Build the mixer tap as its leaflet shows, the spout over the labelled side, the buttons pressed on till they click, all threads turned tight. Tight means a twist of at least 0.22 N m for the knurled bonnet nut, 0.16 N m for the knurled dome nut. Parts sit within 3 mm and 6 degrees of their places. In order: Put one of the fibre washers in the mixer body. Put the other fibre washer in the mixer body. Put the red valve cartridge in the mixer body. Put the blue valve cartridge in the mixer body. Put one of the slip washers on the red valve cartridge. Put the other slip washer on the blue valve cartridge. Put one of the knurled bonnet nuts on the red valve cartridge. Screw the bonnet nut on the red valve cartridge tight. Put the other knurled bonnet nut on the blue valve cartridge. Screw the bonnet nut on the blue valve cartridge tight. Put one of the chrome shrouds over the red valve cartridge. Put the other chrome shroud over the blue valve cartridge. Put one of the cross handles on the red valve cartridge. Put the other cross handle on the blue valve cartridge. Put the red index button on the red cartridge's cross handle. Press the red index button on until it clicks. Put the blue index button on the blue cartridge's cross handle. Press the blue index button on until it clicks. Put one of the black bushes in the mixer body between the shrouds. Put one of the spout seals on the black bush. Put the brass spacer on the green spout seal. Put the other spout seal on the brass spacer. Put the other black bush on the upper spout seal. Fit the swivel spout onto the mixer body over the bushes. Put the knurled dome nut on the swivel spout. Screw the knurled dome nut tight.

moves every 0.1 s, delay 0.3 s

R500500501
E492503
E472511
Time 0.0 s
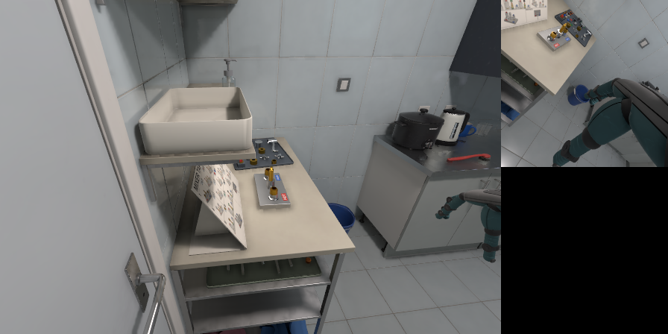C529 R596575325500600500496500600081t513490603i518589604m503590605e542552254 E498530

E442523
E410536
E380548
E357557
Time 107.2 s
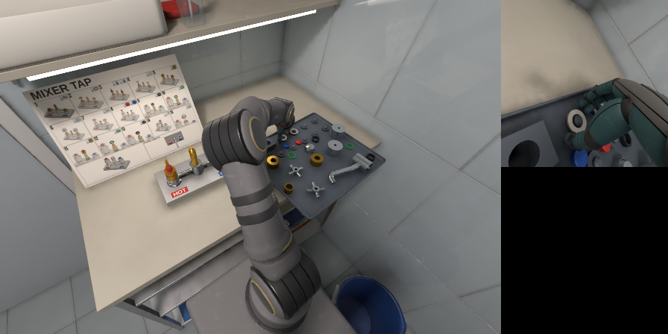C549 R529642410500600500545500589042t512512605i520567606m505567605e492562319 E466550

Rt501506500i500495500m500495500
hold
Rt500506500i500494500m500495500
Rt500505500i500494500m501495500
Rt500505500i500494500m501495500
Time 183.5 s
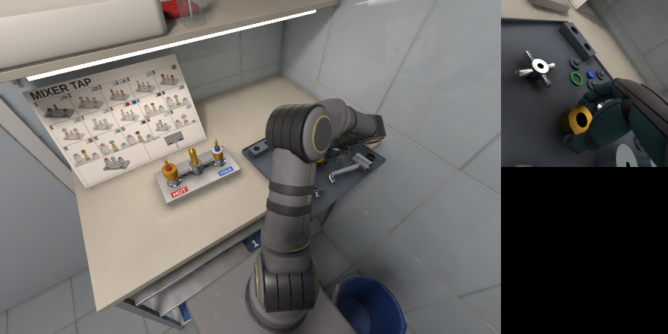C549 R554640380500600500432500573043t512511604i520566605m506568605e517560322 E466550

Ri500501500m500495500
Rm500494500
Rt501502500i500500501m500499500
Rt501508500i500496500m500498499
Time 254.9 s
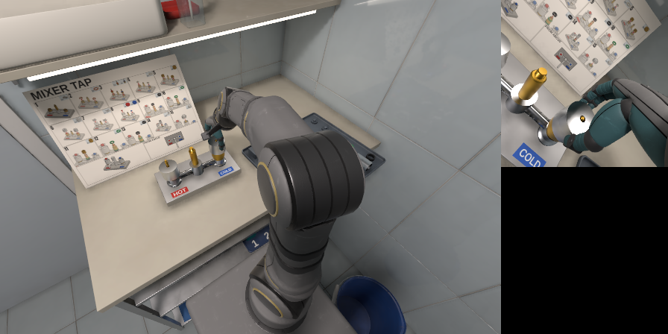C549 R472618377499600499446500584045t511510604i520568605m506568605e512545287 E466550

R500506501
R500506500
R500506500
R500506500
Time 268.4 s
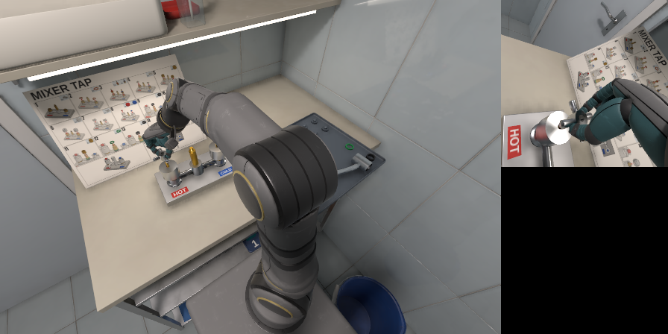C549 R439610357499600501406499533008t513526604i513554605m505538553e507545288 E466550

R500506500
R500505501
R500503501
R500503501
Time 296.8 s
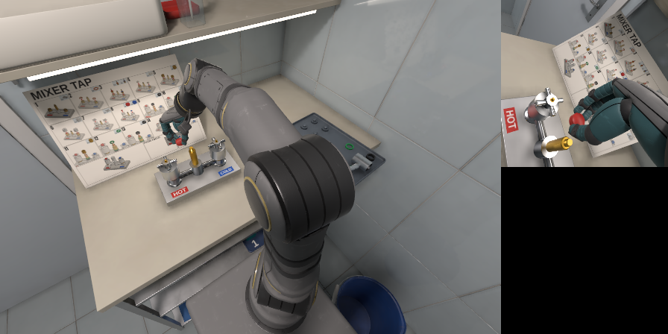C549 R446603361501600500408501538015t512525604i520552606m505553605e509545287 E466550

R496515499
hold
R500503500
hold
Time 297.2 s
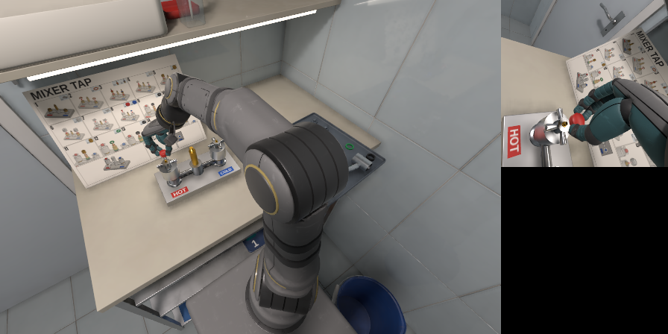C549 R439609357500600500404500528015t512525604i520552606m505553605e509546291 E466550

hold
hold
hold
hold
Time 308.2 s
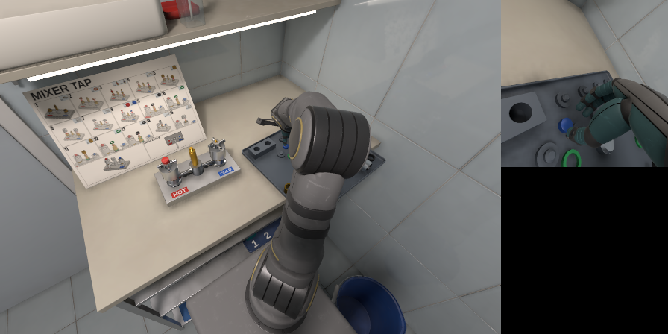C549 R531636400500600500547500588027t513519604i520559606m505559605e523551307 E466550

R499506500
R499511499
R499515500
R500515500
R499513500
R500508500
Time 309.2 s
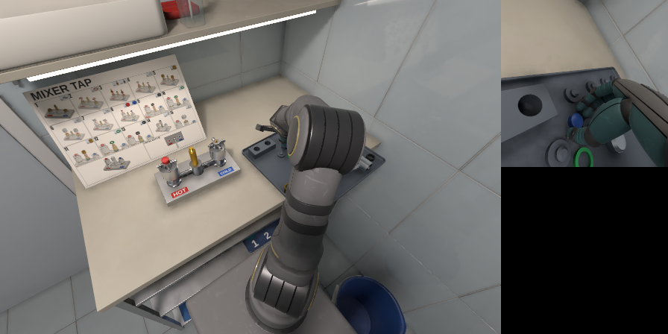C549 R531642399500600500547500588027t513519604i520559606m505559605e523552309 E466550

Rt500506500i500494500m500495500
hold
Ri500494500m500495500
Rt500504500i500493500m500495500
Rt500499500i500498500m500495500
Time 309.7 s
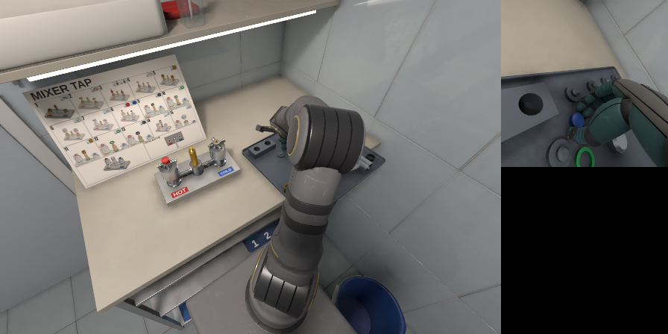C549 R531643399500600500547500588020t513523605i520555606m505556605e523552309 E466550

Ri500499499m500495500
Rt500504499i499496499m500499499
Rt501510498i499495499m500498499
Rt501512497i499494498m500498498
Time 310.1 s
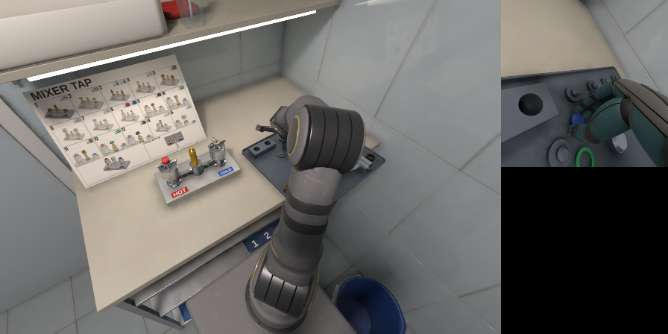C549 R531642399500600500547500588017t513523605i520552606m505553606e523552309 E466550

Ri499494498m500497498
R500497500m500496498
R500491500t501509498
R497482499t501507498
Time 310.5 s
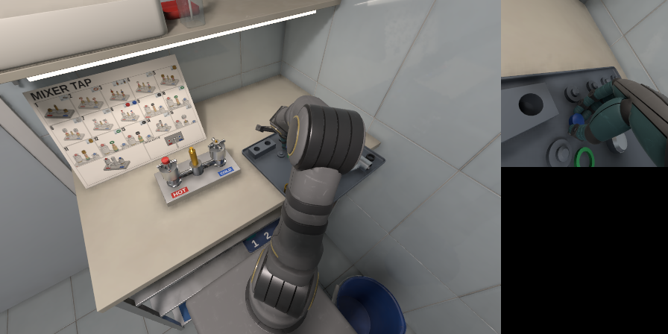C549 R531642399500600500547500588015t512525604i520551606m505553605e523552309 E466550

R492473498499499500500t501506499i499495499m500497499
R483465494499497500500
R471460490499495500500
R460458485500494499500
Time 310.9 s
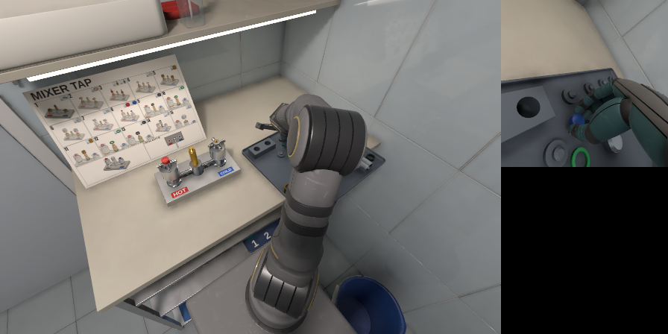C549 R530638399500600500547500588015t512525605i520551606m505553605e522551307 E466550

R451459482500494500500
R446461479500493500500
R443464479500493500500t502508498
R441467478500492500500t502509497
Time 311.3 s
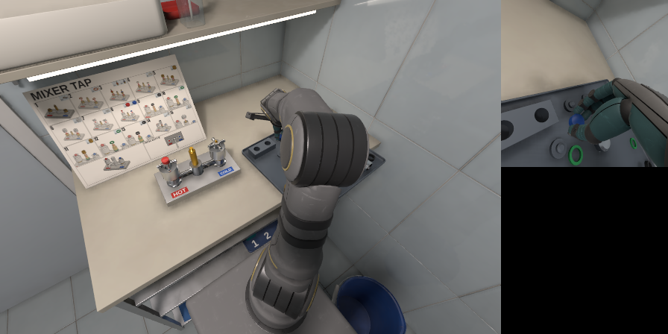C549 R519625395500600500542500591015t512524605i520551606m506553605e517547298 E466550

R440470478499492500500t502508498
R440474477499493500500t501507498
R440477478499493500500
R444482479500493500500
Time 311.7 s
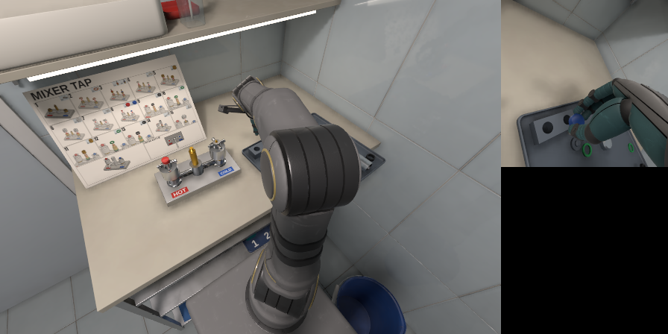C549 R500613388501600500534500594015t513525604i520551606m506553605e511545289 E466550

R450488481500493500500
R459495485500494501500
R469503489499495501500
R480509493
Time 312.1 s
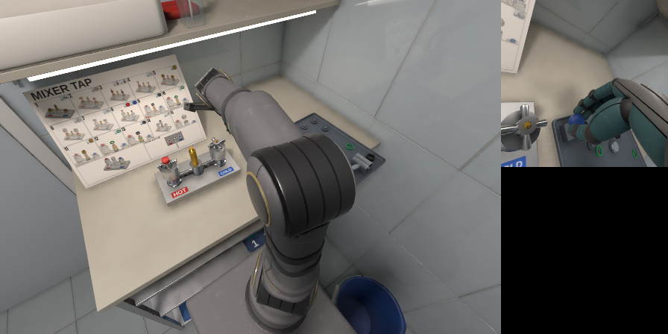C549 R481607381501600500526500596015t513524604i520551606m506553605e509545285 E466550

R489513497499498500500
R496512499500499500500
hold
hold
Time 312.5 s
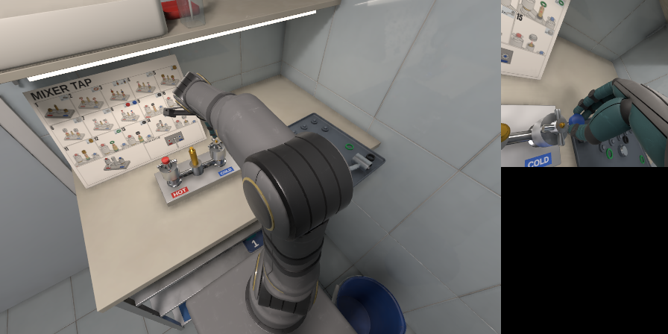C549 R472608377501600499522501598015t513524604i520551606m506553605e509545286 E466550

hold
R500500501
hold
hold
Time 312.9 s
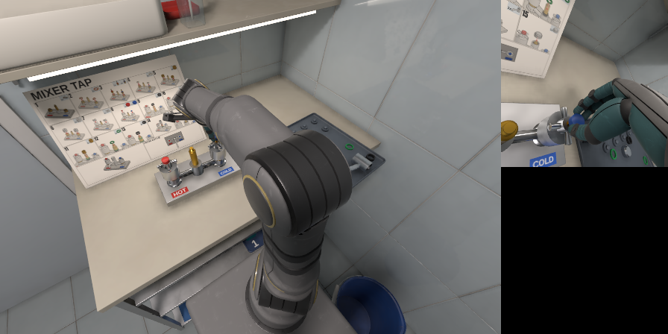C549 R472610377500600500522500598015t513524604i520551606m506553605e509545286 E466550

R501501501501500503500m500498500
R501502502501500506500
R502505502502500506500
R501507502501500505500
R501509501
R500508501
R500506500
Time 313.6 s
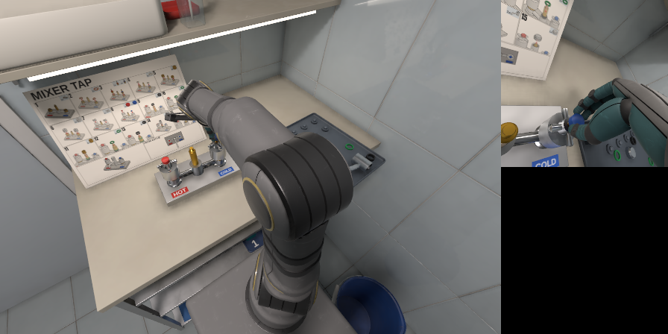C549 R472611378495600501522500598015t513525604i520551606m506553606e509545285 E466550

hold
hold
hold
Rt500504499i500497499m500499499
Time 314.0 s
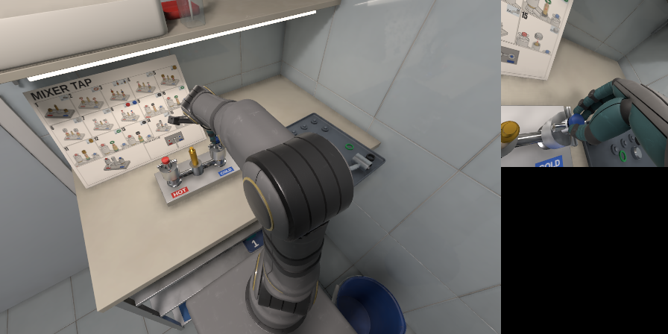C549 R472614378493600501522500598015t513524604i520551606m506553606e509545285 E466550

Rt500499500i500499500m500499500
R500500501i500501500m500501500
Rt500498500i500502500m500502500
Rt500498500i500503500m500503500
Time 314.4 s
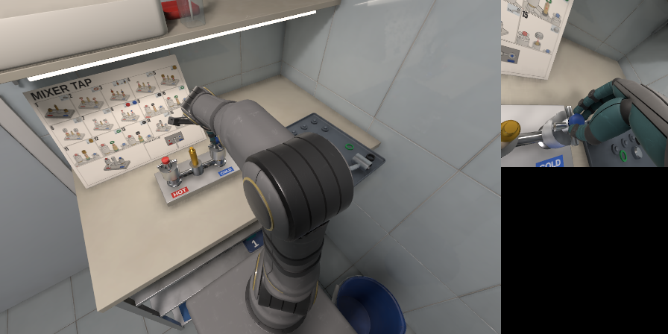C549 R472614378494600501522500598016t513524605i520551606m506553605e509545285 E466550

Rt500497500i500503500m500504500
Rt500496500i499508500m500505500
Rt500498500i500506500
Ri500504499
hold
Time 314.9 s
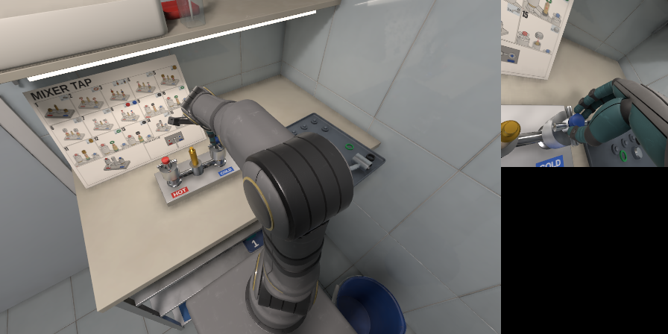C549 R472614378494600501522500598022t512521605i520554606m506556606e509545285 E466550

R500498501500500499500
R500494501500500497500
R500491500499500496500
R500490500499500495500
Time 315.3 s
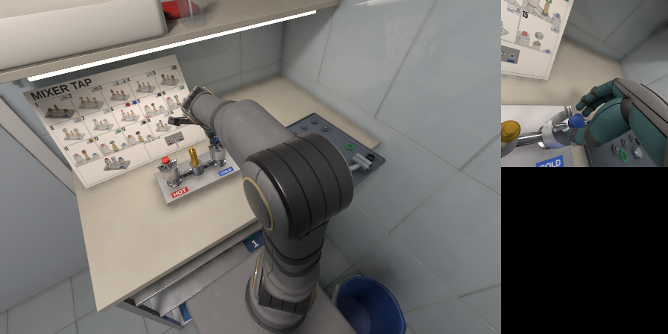C549 R472614378494600501522500598028t512519605i520559605m506559606e509545285 E466550

R500492500499500496500
hold
hold
R500499501500500499500
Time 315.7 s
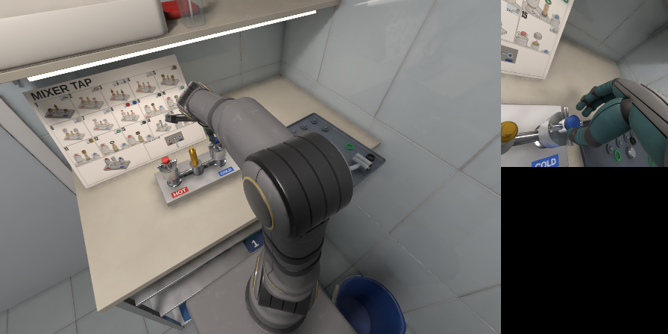C549 R472611378499600500522500598028t512519605i520559605m506559606e509545286 E466550

hold
R500500501
hold
Rt500504500i500498500m500497500
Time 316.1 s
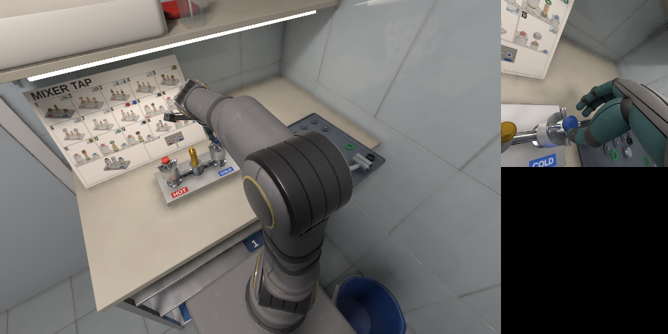C549 R472610378500600500522500598028t512519605i520559605m506559606e509545286 E466550

Rt500506500i500496500m500494500
Rt500506500i500496500
Rt500505500i500496500m500494500
Rt500505500i500496500m500494500
Rt500504500i500496500m500494500
Rt500505500i500496500m500495500
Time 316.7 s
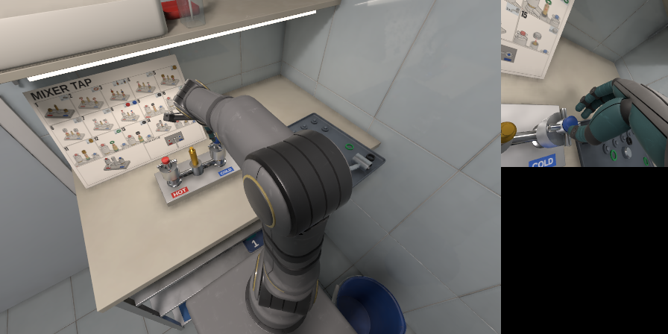C549 R472611378500600500522500598018t512524605i520556605m506554606e509545286 E466550

Rt500504500i500495500
Ri500495500
Rt500502499i500499500m500498499
Rt501506498i499498499m500497498
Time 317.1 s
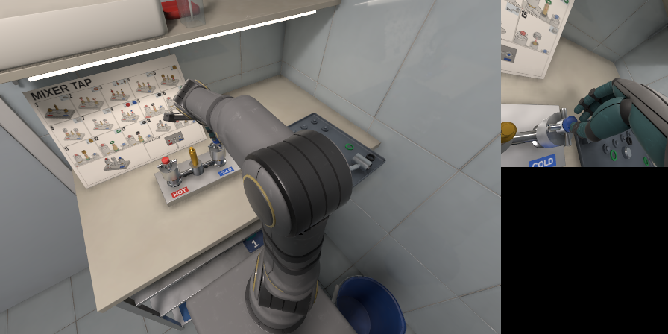C549 R472611378500600500522500598008t513529605i520551605m506548606e509545286 E466550

R500502500t500501500i500498500m500500499
R500504500m500501500
R500506500
R500507501
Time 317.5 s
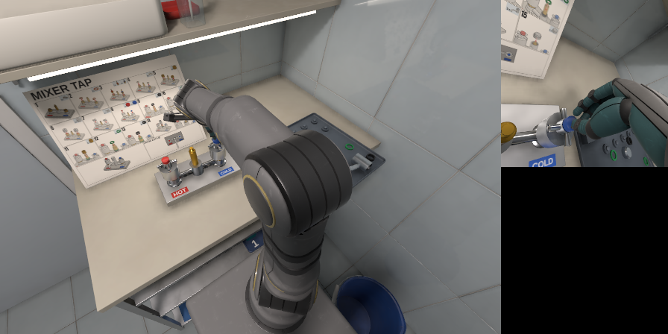C549 R472611378500600500522500598000t513534604i520548605m506545604e509545286 E466550

R500507501
R500509501m500501501
R500511501
R500512501m500502502
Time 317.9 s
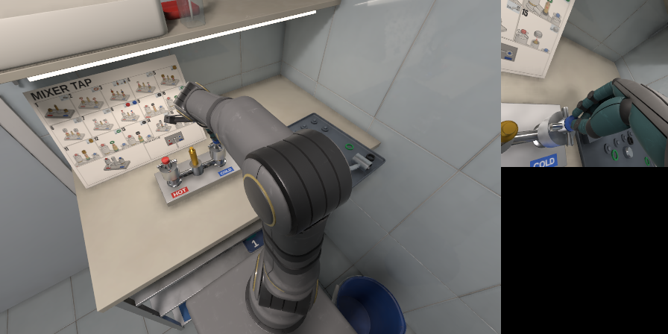C549 R472612378500600501522499598001t513532605i520546605m506546604e509545287 E466550

hold
hold
R501509501m500503503
R501504501
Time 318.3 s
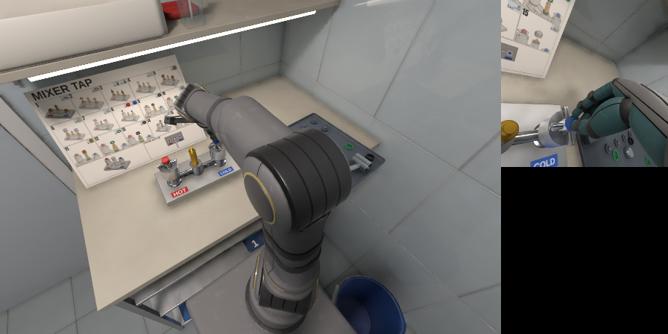C549 R472612378500600501522499598002t512532605i520546605m505545604e509545288 E466550

R501500501m500504503
R501495500m500504503
R501495500m500505503
hold
Rm500500499
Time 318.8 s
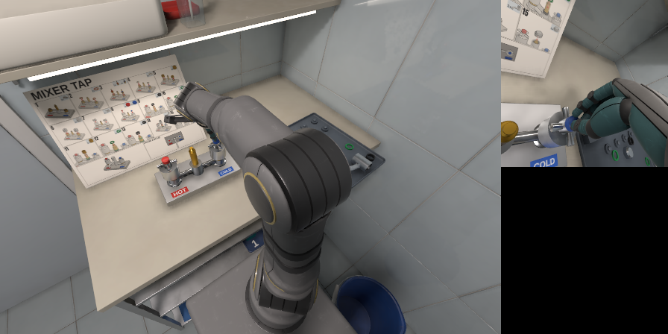C549 R472612378500600500522500598001t512532605i520546605m505546605e509545287 E466550

Rm500498498
hold
hold
R502496502500498500500t500494500i500506500m500505500
R505493503500496500500t500489500i500511500m500510500
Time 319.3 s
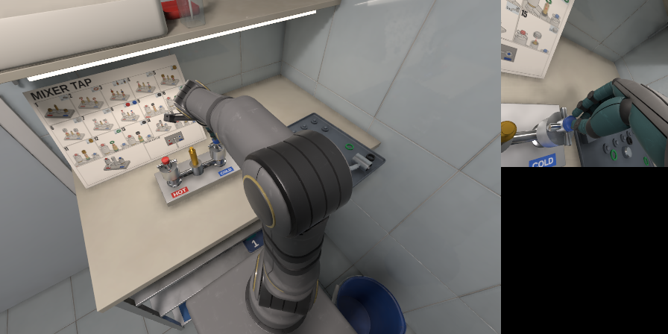C549 R472611378500600500522500598002t513532605i520546605m505547605e509545286 E466550

R514491506500492500500t500484500i500516500m500515500
R523492509500488500500t500486500i500514500m500513500
R536495513500484500500
R547499517500481500500
R556504521500479500500
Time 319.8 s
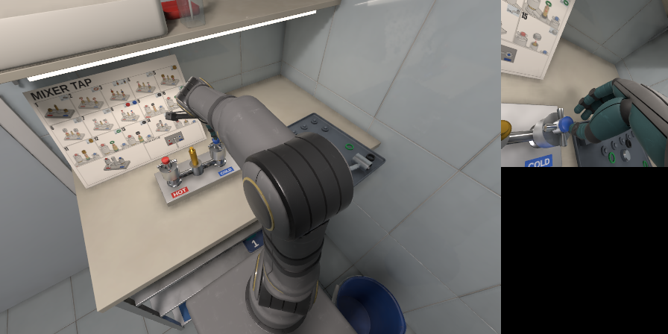C549 R475609379500600500516500599025t513521605i520558605m505559605e509545284 E466550

R562507523500478500500
R564510524501477500500
R564512524501477500500
R564514524501477500500
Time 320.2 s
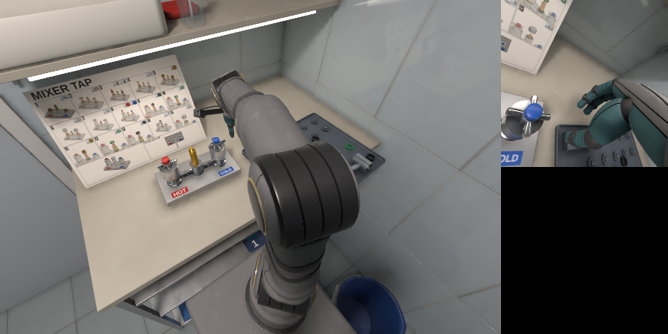C549 R490609384500600500495500600037t512515605i520564605m505564605e511545284 E466550

R564516524500477500500e527509537
R563517523501477499500e533513539
R563518523501477500500
R562519523501478500500
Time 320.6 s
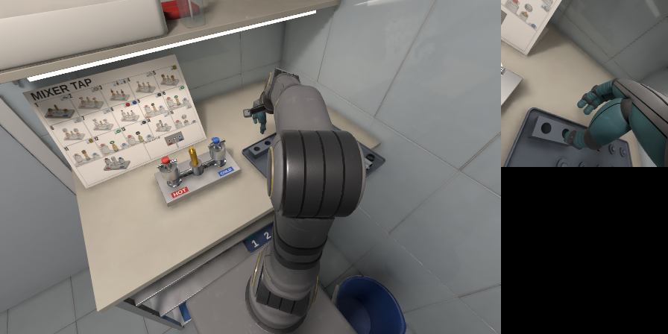C549 R511613391499600500470500595037t512514605i520565605m505564605e516546294 E466550

R562521522500478500500
R561523522500478500500
R559525521500478500500
R553526520501479500500
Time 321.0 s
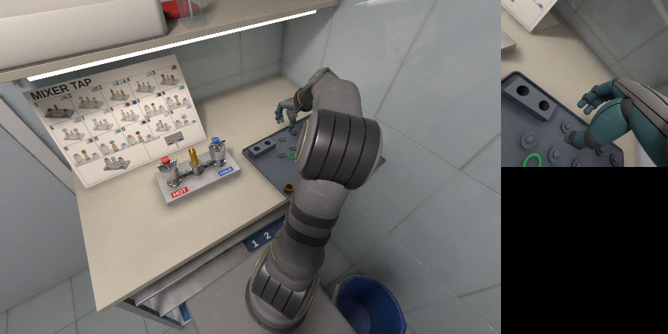C549 R532619399499600500447500585037t512514605i520565605m505564605e530553308 E466550

R546526517501481499500
R536525513501484499500
R526523509500488499500
R514519505500492500500
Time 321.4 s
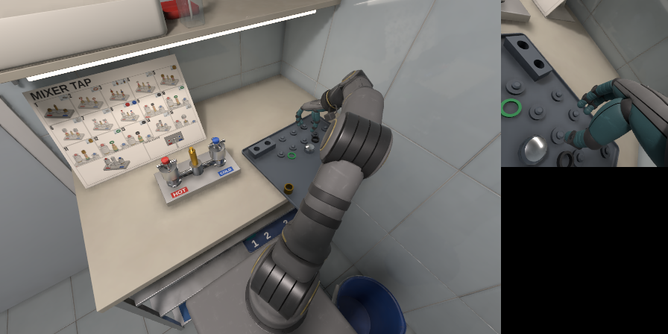C549 R550627406499600500427500569037t512514605i520565605m505564605e543568321 E466550

R506516503
R501510501
hold
hold
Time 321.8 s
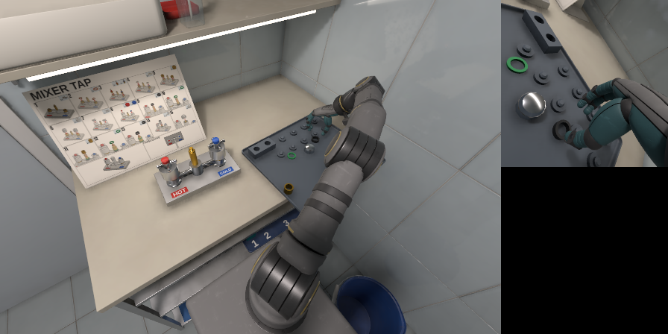C549 R559634408499600500418500558037t512514605i520565605m505564605e547580327 E466550

hold
hold
hold
hold
hold
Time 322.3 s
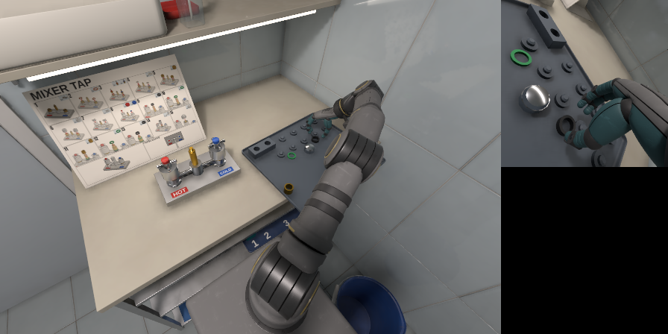C549 R559636408499600500418500557037t512514605i520565605m505564605e547580327 E466550

R499500500
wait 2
R499502499500500499500
R500505499
R500510499
R500515500
R499515500
R499513500
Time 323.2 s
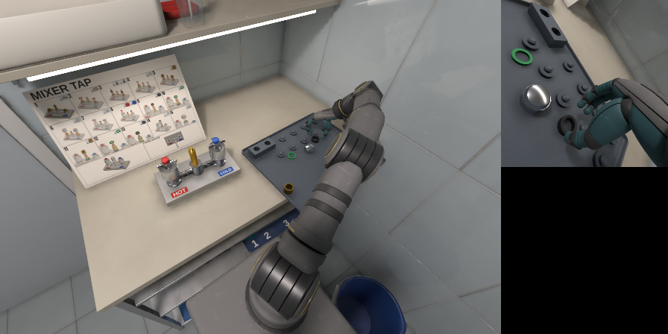C549 R559637408500600500418500557037t512514605i520565605m505564605e547580327 E466550

hold
hold
R500501500
hold
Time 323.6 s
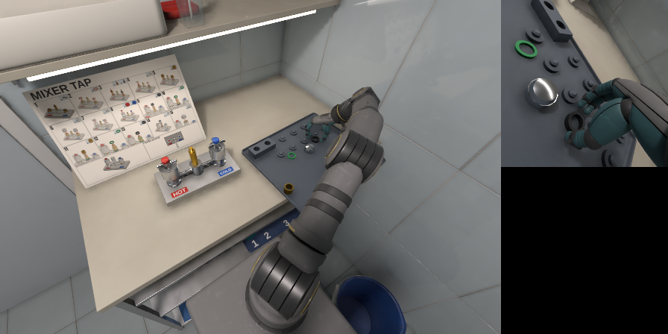C549 R559642408500600500418500557037t512514605i520565605m505564605e548581327 E466550

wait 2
Rt500506500i500495500m500495500
hold
Rt500506500i500495500m500495500
Rt500505500i500495500m500495500
Rt500505500i500495500m500495500
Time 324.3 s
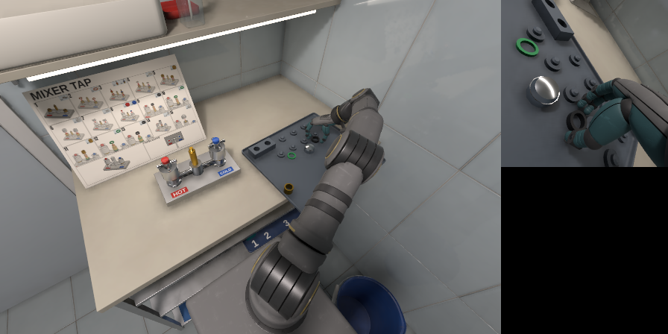C549 R559642408500600500418500557033t512517605i520562605m505562605e548581327 E466550

Rt500499500i500495500m501500500
Rt500503499i500499499m500499499
Rt501508498i499498499m500497499
Rt501510498
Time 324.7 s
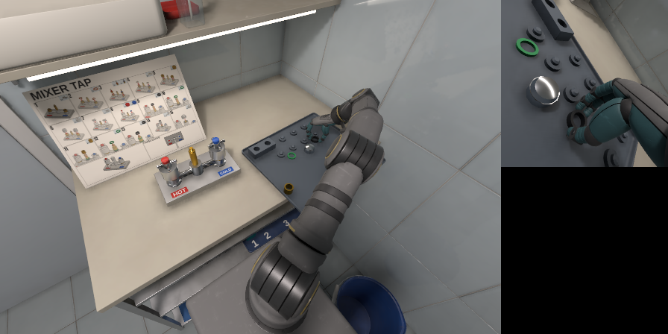C549 R559642408500600500418500557025t513520605i520557605m505558606e548581327 E466550

Rt501507499i499499500
R499496500i500498500
R499491500t500505499
R497482499
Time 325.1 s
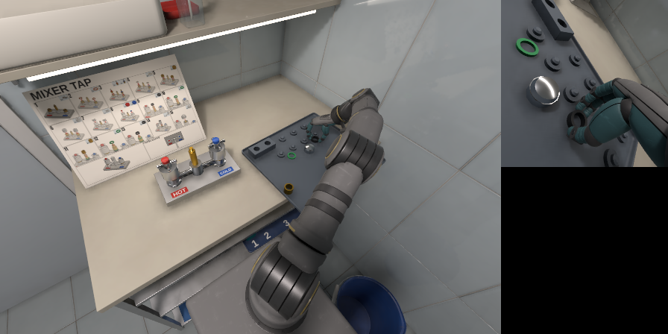C549 R559642408500600500418500557024t513522604i520557605m505558605e548581327 E466550

R492474498
R482467494501501500500
R470463488500502500500
R458462483500503500500
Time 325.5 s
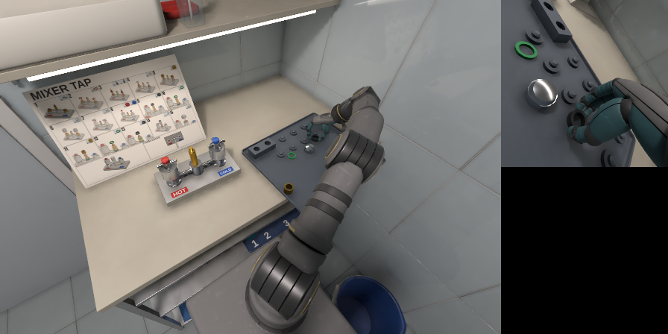C549 R559639408500600500418500558024t513521605i520558605m505558606e547579326 E466550

R449464480500503500500
R443467478500503500500t500507498i499497499
R440470476500503500500m500496498
R439472475500503500500t501508498i499496499
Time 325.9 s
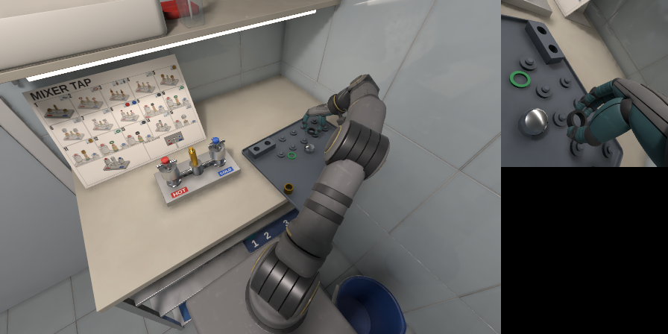C549 R549627404500600500420500559024t513521605i520558605m505558606e541565318 E466550

R438474475499503501500
R438476476499503501500m500496499
R437478476499503501500
R436480475500503500500
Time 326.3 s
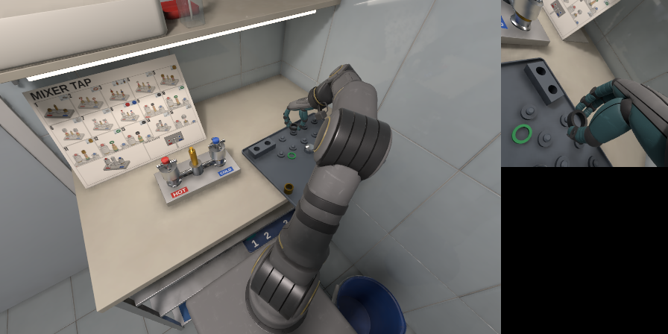C549 R529617397501600501422500562023t513522604i520557605m505558605e530553307 E466550

R436481475500503500500
R436482475500503500500
R436484475500503500500
R436486475500503500500
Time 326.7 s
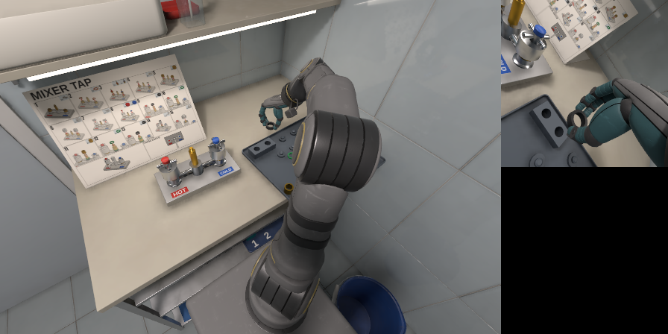C549 R509610388500600501424500565023t513522604i520557605m505558605e519547296 E466550

R436487474500503501500
R436489474500503501500
R436492475499503501500
R440496477500503500500
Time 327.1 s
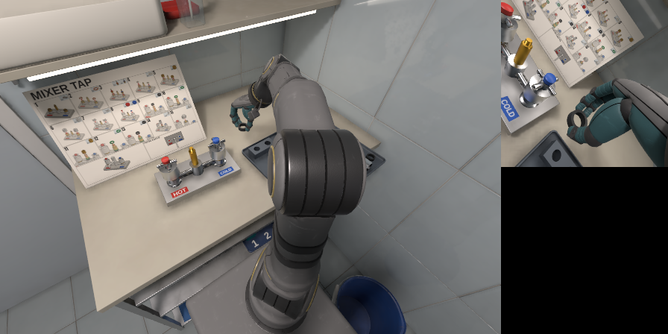C549 R487605380501600501427500568023t513522604i520557605m505558605e512545286 E466550

R446500479500503500500
R456505483500503500500
R467510487
R478514492500502501500t500507499i500497500
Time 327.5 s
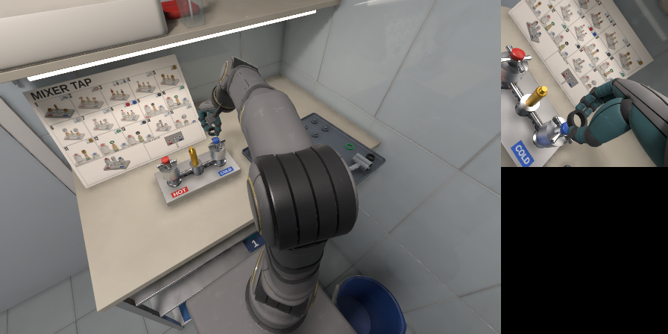C549 R467602372500600501429500571023t513522604i520557605m505558605e508545281 E466550

R488515496t500505499i500498500m500497499
R495512499
R499508500
hold
